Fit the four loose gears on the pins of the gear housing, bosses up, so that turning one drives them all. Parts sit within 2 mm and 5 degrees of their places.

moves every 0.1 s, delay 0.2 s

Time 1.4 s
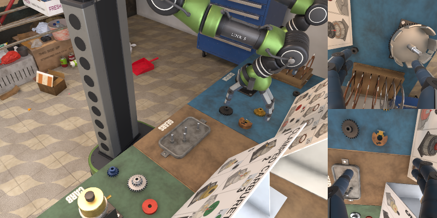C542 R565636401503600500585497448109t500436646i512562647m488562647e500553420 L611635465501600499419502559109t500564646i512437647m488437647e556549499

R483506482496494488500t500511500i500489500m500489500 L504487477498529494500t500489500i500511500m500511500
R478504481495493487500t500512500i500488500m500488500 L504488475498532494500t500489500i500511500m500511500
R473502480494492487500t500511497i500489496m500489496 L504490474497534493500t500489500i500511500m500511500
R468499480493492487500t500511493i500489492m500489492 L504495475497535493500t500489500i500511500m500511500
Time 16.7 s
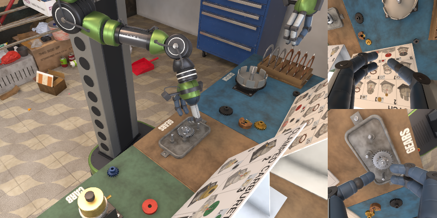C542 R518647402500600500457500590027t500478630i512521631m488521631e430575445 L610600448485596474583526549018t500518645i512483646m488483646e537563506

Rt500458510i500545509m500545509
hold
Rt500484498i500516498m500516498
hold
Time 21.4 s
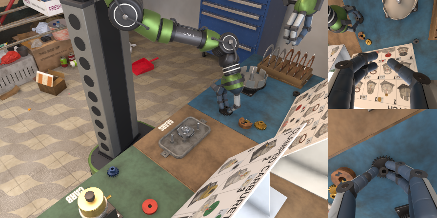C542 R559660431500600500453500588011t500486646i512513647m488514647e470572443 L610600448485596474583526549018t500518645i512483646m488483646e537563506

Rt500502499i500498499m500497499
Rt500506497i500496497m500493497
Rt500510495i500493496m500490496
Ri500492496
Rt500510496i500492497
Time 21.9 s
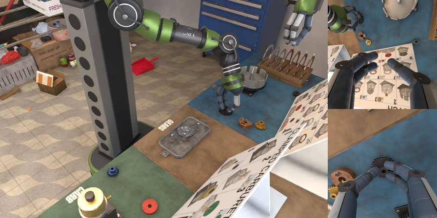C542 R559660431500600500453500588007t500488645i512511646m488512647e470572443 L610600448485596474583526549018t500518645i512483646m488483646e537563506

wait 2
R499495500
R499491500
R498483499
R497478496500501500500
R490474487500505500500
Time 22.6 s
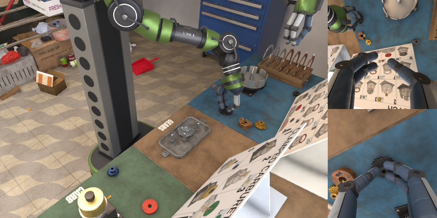C542 R559659431500600500453500588007t500488645i512511646m488512647e469572443 L610600448485596474583526549018t500518645i512483646m488483646e537563506

R481472475501511500500
R470471463501516500500
R461472454500519500500
R454478449500520501500
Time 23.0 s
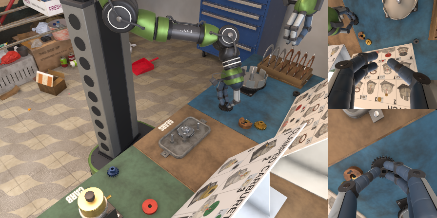C542 R555650426500600501460499592007t500488645i512511646m488512647e463574441 L610600448485596474583526549018t500518645i512483646m488483646e537563506

R451485447500521501500
R450492448499520501500
R453496451499519501500
R459497458498517500500
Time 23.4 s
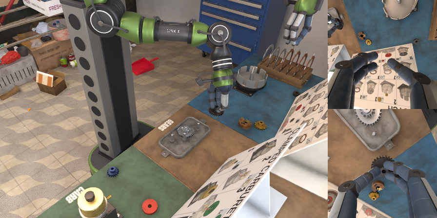C542 R541643409500600502482498598007t500488645i512511646m488512647e452576439 L610600448485596474583526549018t500518645i512483646m488483646e537563506

R466496465498514500500
R474497475498511500500
R482497483499507500500
R489498491499504500500
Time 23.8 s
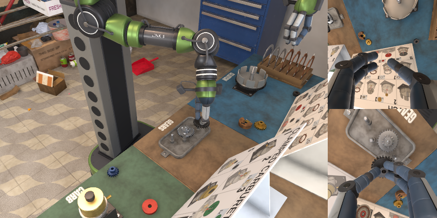C542 R527642395500600500501500600007t500488645i512511646m488512647e446576440 L610600448485596474583526549018t500518645i512483646m488483646e537563506

hold
hold
hold
hold
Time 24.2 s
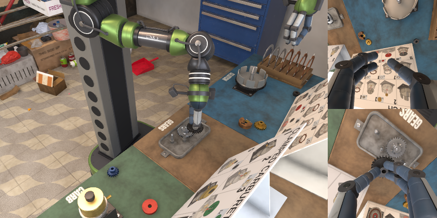C542 R524642391500600500506500600007t500488645i512511646m488512647e445576440 L610600448485596475583526549018t500518645i512483646m488483646e537563506

hold
R495500501
R490502501501500500500
R484505501
R481506501501501500500
R482508501
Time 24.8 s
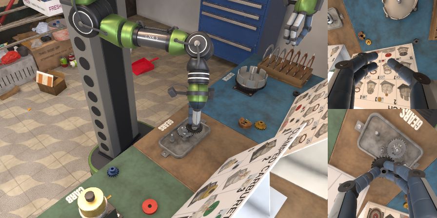C542 R522642391500600500506500600007t500488645i512511646m488512647e443576441 L610600448485596475583526549018t500518645i512483646m488483646e537563506

R485508501
R491507501501500500500
R495507501
R498506501
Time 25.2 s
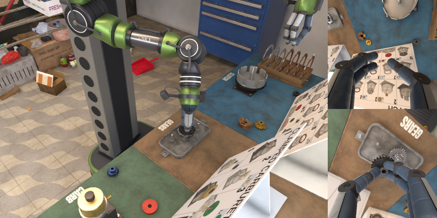C542 R517645391500600501507499600007t500488645i512511646m488512647e439576443 L609600448485596475583526549018t500518645i512483646m488483646e537563506

R499506501
R499507501
R499507500
R499509500
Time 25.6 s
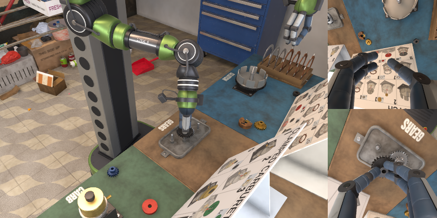C542 R516648391500600502507498600007t500488645i512511646m488512647e439576442 L610600448485596475583526549018t500518645i512483646m488483646e537563506

R499510500
R499511501
R499511501
R499509501
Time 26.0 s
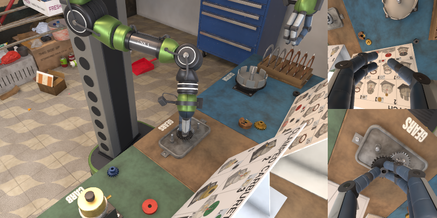C542 R516651391500600502507498600007t500488645i512511646m488512647e440576442 L610600448485596474583526549018t500518645i512483646m488483646e537563506

R499507500
R499504500
hold
hold
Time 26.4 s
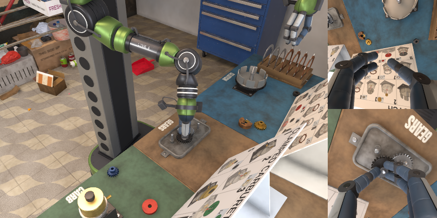C542 R516654391500600502507498600007t500488645i512511646m488512647e440576442 L610600448485596475583526549018t500518645i512483646m488483646e537563506

hold
Rt500507497i500494498m500493497
Rt500502499i500498499m500498499
Rt500499500i500501500m500501500
Rt500498500i500502500m500502500
Rt500497500i500503500m500503500
Rt500497500i500503500m500503500
R499500501i500503500m500503500
hold
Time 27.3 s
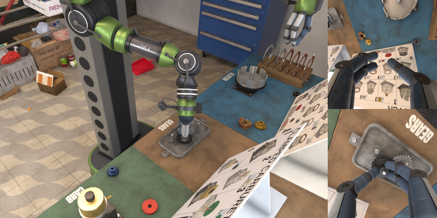C542 R516655391500600502507498600015t500484645i512515647m488516647e441576442 L610600448485596474583526549018t500518645i512483646m488483646e537563506

Rt500499500m500501500
Rt500498500
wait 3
R500494501
R499487500
R497477499
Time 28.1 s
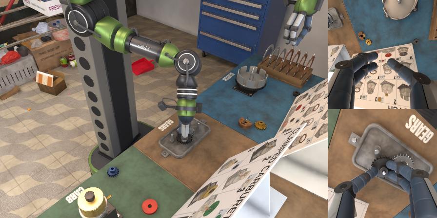C542 R516654391500600502507498600018t500482645i512516647m488517647e440576442 L610600448485596474583526549018t500518645i512483646m488483646e537563506

R491470495500502500500
R475472486500505499500i500501500
R457478476501509499500
R440487468501512500500
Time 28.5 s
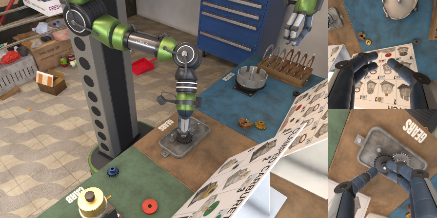C542 R513646389500600501509499600018t500482645i512516647m488517647e438576443 L610600448485596474583526549018t500518645i512483646m488483646e537563506

R432492463500515500500
R428497462499516501500
R427501463498516501500
R430510465497514501500
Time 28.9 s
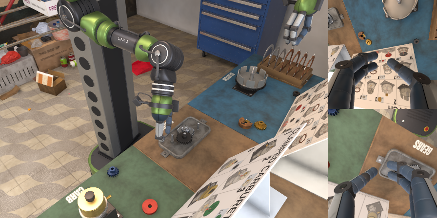C542 R492643378501600503524497597018t500482645i512517647m488517647e432575450 L609600448485596474583526549018t500518645i512483646m488483646e537563506

R434520469497513501500
R444526474498510501500
R453526479498509501500
R466521485499506501500
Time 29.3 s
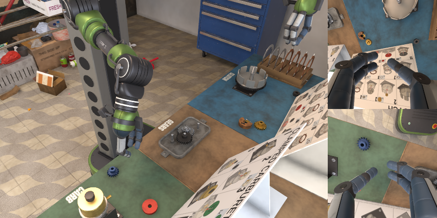C542 R470648366501600501539499592018t500482645i512517647m488517647e434575456 L610600448485596474583526549018t500518645i512483646m488483646e537563506

R476515490499505501500
R486508494
hold
hold
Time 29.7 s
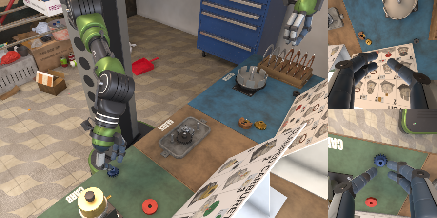C542 R461654362501600500545499589018t500482645i512517647m488517647e436575455 L610600448485596475583526549018t500518645i512483646m488483646e537563506

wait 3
R500500501
R500500502
hold
hold
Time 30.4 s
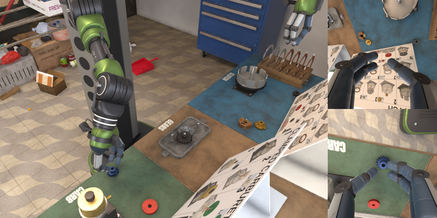C542 R460654362500600500545500589018t500482645i512517647m488517647e437575455 L610600448485596475583526549018t500518645i512483646m488483646e537563506

hold
R499504500
R499509500
R498513500
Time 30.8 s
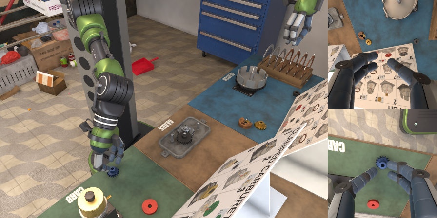C542 R460654362500600500545500589018t500482645i512517647m488517647e436575455 L610600448485596475583526549018t500518645i512483646m488483646e537563506

R499513501
R499511501
R499508501
hold
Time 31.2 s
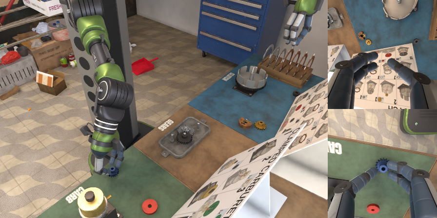C542 R460659362500600500545500589018t500482645i512517647m488517647e437575454 L610600448485596475583526549018t500518645i512483646m488483646e537563506

hold
hold
Rt500503500i500496500m500495500
R500499500500500501500t500504500i500495500m500494500
Rt500504500i500495500
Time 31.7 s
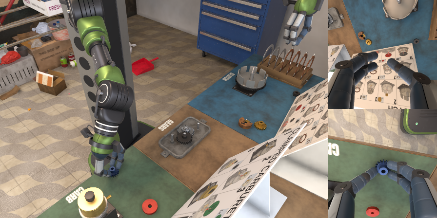C542 R460660362500600500545500589018t500482645i512517647m488517647e437575453 L610600448485596475583526549018t500518645i512483646m488483646e537563506

Rt500504501i500495500m500494500
R499500501t500499500i500495500m500499499
Rt500501499i500499499m500498499
Rt500505497i500497498m500495497
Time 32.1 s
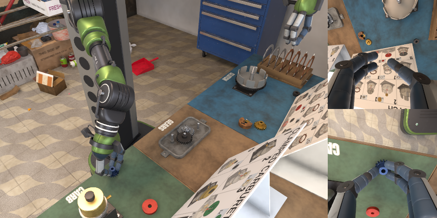C542 R460660362500600500545500589010t500485646i512512647m488512648e437575453 L610600448485596475583526549018t500518645i512483646m488483646e537563506

Rt500510496i500495497m500492497
Rt500511496i500493497m500491497
hold
hold
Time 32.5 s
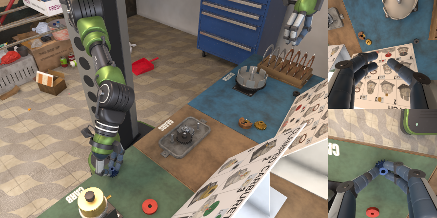C542 R460660362499600500545500589007t500487644i512511646m488511646e437575453 L610600448485596475583526549018t500518645i512483646m488483646e537563506

R500495501
R500489501
R502481502500498500500
R506475504500496500500
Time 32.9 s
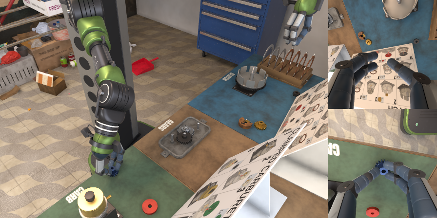C542 R460659362499600500545500589007t500487644i512511646m488511647e437575453 L610600448485596475583526549018t500518645i512483646m488483646e537563506

R517473511500490499500
R528473518500484499500
R538474524501478499500
R545476528501474499500
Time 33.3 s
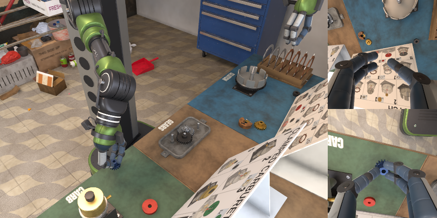C542 R465650364500600500536500593007t500487644i512511646m488511647e434575457 L610600448485596475583526549018t500518645i512483646m488483646e537563506

R549481530501471499500
R551486532501470499500
R553491533501469499500
R554495534501469500500
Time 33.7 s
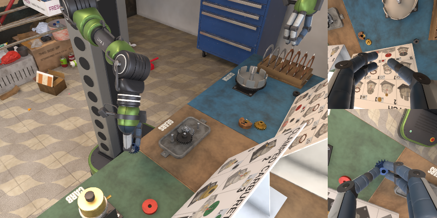C542 R481644374500600500505500600007t500487644i512511646m488511647e428574458 L610600448485596475583526549018t500518645i512483646m488483646e537563506

R554497534500470499500
R552497533500472499500
R546497529500475499500
R538498525500480499500
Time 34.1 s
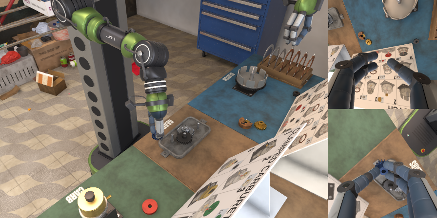C542 R499642385499600500471500596007t500487644i512511646m488511647e425574454 L610600448485596475583526549018t500518645i512483646m488483646e537563506

R528498519500485499500
R519499514500490499500
R511499508501494499500
hold
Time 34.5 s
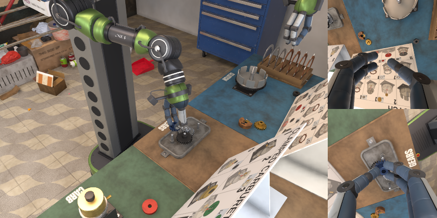C542 R510642392500600500452500588007t500487644i512511646m488511647e426574450 L610600448485596475583526549018t500518645i512483646m488483646e537563506

hold
hold
R496500499
R493502497501499499500
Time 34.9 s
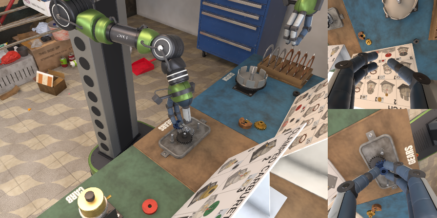C542 R511642393500600500450500587007t500487644i512511646m488511647e427575450 L610600448485596475583526549018t500518645i512483646m488483646e537563506

R490505495501498499500
R488507494502498500500
R489508495501498500500t500508497m500491496
R491508495501498500500
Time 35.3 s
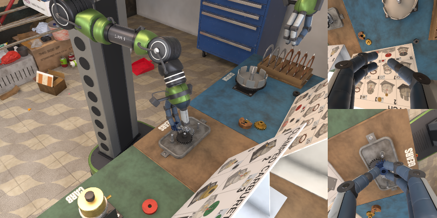C542 R508643392501600502449499586007t500487644i512511646m488511647e426574451 L610600448485596474583526549018t500518645i512483646m488483646e537563506

R494507497
R497507499
R498506500
R499506500
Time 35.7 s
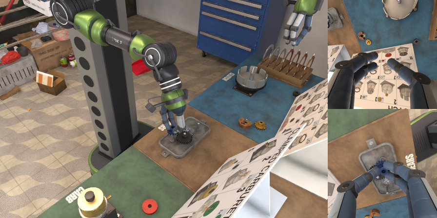C542 R506646390501600503447498585007t500487644i512511646m488511646e426574452 L610600448485596475583526549018t500518645i512483646m488483646e537563506

R499507500
R500508501
R499509501
R500510501500500500500
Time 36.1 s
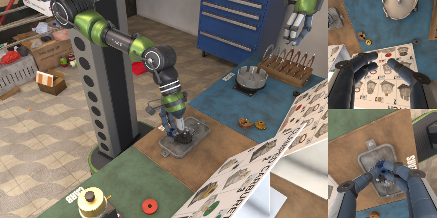C542 R506649390500600503447498585007t500487644i512511646m488511646e427574452 L610600448485596475583526549018t500518645i512483646m488483646e537563506

R499511501
R499511501
R500510501
R500508500
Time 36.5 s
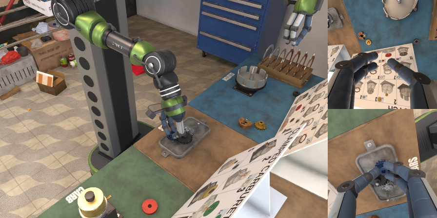C542 R506652390500600503447498585007t500487644i512511646m488511646e428574451 L610600448485596475583526549018t500518645i512483646m488483646e537563506

hold
hold
R499500501
hold
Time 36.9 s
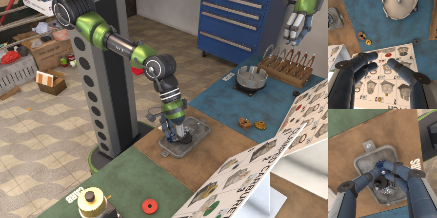C542 R506655390500600503447498585007t500487644i512511646m488511646e428575451 L610600448485596475583526549018t500518645i512483646m488483646e537563506

hold
Rt500504498i500497499m500495498
Rt500501500i500500501m500499500
Rt500498500i500502500m500502500
Rt500497500i500503500m500503500
hold
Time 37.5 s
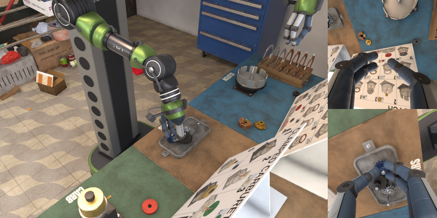C542 R506655390500600503447498585009t500486645i512512647m488512647e428575451 L610600448485596475583526549018t500518645i512483646m488483646e537563506

Ri500502500m500502500
Rt500501500
Rt500499500i500502500m500502500
Rt500499501i500502500m500502500
Rt500498501i500502500
Ri500502500
hold
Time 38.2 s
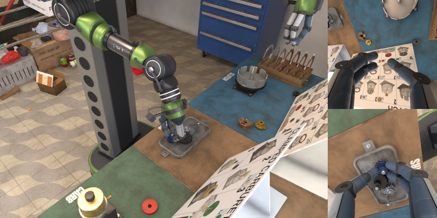C542 R506655390500600503447498585017t500483645i512516646m488516647e428575451 L610600448485596475583526549018t500518645i512483646m488483646e537563506

hold
R500495500
R500489501
R501479501
R503472501
R515468502500502501500
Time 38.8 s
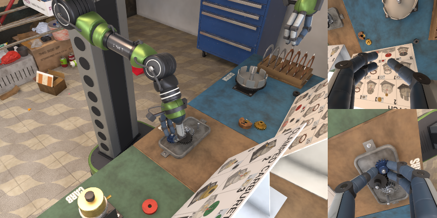C542 R506653390500600503447498585017t500483646i512517646m488517647e427574451 L610600448485596475583526549018t500518645i512483646m488483646e537563506

R528469504500505502500
R543471507499508502500
R551473509498510502500
R555474510497513501500
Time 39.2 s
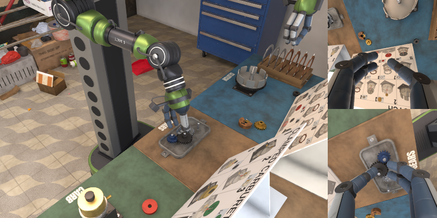C542 R512643391499600503450497586017t500483646i512517646m488517647e431575447 L609600448485596474583526549018t500518645i512483646m488483646e537563506

R555475511496515500500
R552476511495516499500
R549477511494515498500
R542479510494513498500
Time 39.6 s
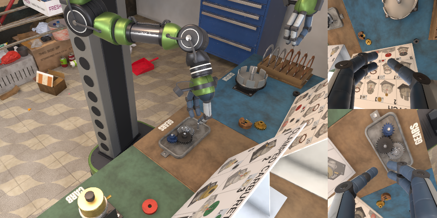C542 R530634394498600499463500593017t500483646i512517646m488517647e445576440 L610600448485596475583526549018t500518645i512483646m488483646e537563506

R534483508494511498500
R524487506495509498500
R517491505496507498500
R509495503
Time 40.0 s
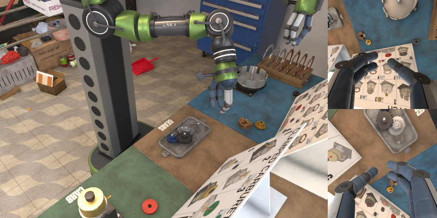C542 R544628397500600492478508597017t500483646i512517646m488517647e457575438 L610600448485596475583526549018t500518645i512483646m488483646e537563506

hold
hold
hold
hold
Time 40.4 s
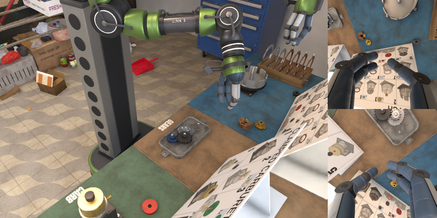C542 R548626398501599489483511598017t500483646i512517646m488517647e459574438 L610600448485596474583526549018t500518645i512483646m488483646e537563506

hold
B503503501
B513511504
R500499501 B524521508
L504502502500500501500 B532528510
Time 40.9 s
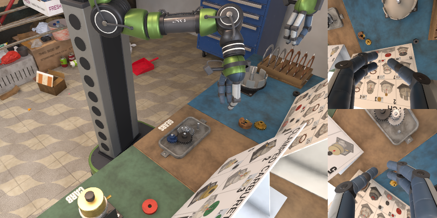C542 R550626398501599489482511598017t500483646i512517646m488517647e462574438 L611600449486596475583525550018t500518645i512483646m488483646e540563507

B532529511
B526524509
B514513505
hold
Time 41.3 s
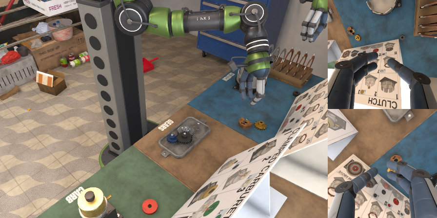C542 R572627405500599489479511597017t500483646i512517646m488517647e481574442 L632602457485595474581527552018t500518645i512483646m488483646e556563512

hold
hold
hold
hold
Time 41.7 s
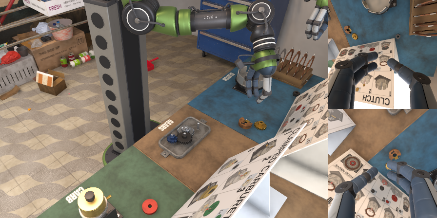C542 R569626405502599489480511597017t500483646i512517646m488517647e480575442 L629599457487596474582525552018t500518645i512483646m488483646e556564513

hold
hold
hold
hold
